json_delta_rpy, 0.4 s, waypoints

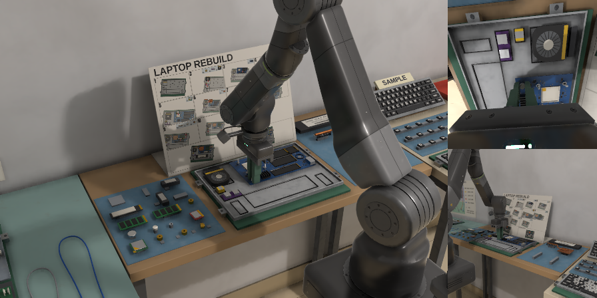R 502 58 27, 0 0 -100, 100 1 0, 11. Base. Camera -507 653 835, 76 -38 -52, -45 -89 -1

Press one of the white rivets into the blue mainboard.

{"arm": {"position": {"x": 0.5, "y": 0.2, "z": -2.4}, "grip": 0.23}, "base": {"forward": 0.2, "left": 0.1, "turn_left": 0.0}}
